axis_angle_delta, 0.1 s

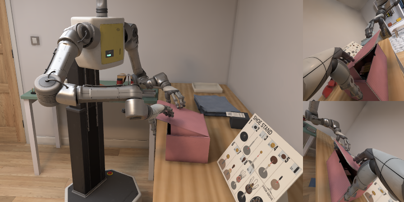R 539 -205 196, 9 48 -87, 20 85 49, 104, tips 9 -10 133, 25 112 135, 7 113 136, -11 113 131. L 491 78 172, 41 -29 -87, -72 47 -50, 103, tips 9 10 133, 25 -105 137, 7 -113 135, -11 -114 131. Base. Camera 1015 -1222 693, -43 84 -33, 88 47 2

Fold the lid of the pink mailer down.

right position: -4.3 -1.5 -1.8; rotation: -0.97 0.04 0.24 6.2; thumb: 0.0 0.0 0.0; index: 0.0 0.0 0.1; ring: 0.0 0.1 0.0
left position: -0.3 0.1 -1.1; rotation: 0.68 0.69 -0.25 6.0; gripper: 10.1; thumb: 0.0 0.0 0.0; index: -0.1 0.4 0.1; middle: 0.0 0.0 0.0; ring: 0.0 0.1 0.0
base: 0.0 0.0 0.0
